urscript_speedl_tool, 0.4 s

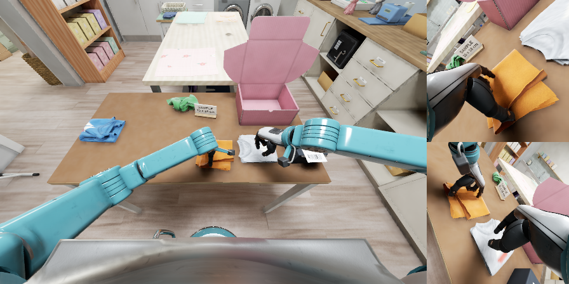R 181 453 288, 0 100 1, -48 0 88, 8, tips 15 30 125, 15 63 125, 6 44 74. L -12 545 321, 0 99 -14, 0 -14 -99, 65, tips 15 2 124, 17 -113 120, 6 -44 75. Base. Head 0 54. Camera 1365, 0 81 58, 100 0 0

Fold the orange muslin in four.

speedl(in_tool([0.000, 0.000, 0.000, 0.00, 0.00, 0.00]), a=5) # right
rq_move(232) # right
set_thumb([0.000, 0.000, 0.000]) # right
set_index([0.000, 0.000, 0.000]) # right
set_middle([0.000, 0.000, 0.000]) # right
speedl(in_tool([0.000, 0.014, 0.000, 0.00, 0.00, 0.00]), a=5) # left
rq_move(113) # left
set_thumb([-0.001, -0.015, 0.003]) # left
set_index([-0.004, 0.050, 0.017]) # left
set_middle([0.000, 0.000, -0.003]) # left
set_base([0.000, 0.000, 0.000])
set_head([0.00, 0.00])
